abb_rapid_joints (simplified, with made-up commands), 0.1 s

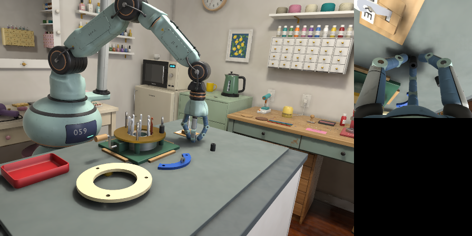R joints -20 45 84 -2 46 22, 539 201 30, 0 0 -100, 100 0 0, 27, tips 0 -21 146, 19 11 147, -18 11 147. Torso joints 310. Base. Camera 1036 -553 334, -59 76 -25, 78 63 7
MoveAbsJ [-20.1,44.6,84.1,-2.5,46.3,21.9], v10, fine, tool0;
g_MoveTo 26.7;
Set_thumb [0.0,-21.4,146.3];
Set_index [18.5,10.9,146.6];
Set_middle [-18.4,10.6,146.6];
Set_torso [309.7];
Set_base [0.0,0.0,0.0];

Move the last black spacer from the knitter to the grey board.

MoveAbsJ [-20.1,43.6,84.2,-2.4,47.2,21.8], v40, fine, tool0;
g_MoveTo 32.7;
Set_thumb [0.0,-25.4,146.3];
Set_index [22.5,12.9,146.6];
Set_middle [-22.4,12.6,146.6];
Set_base [-0.1,0.0,0.0];
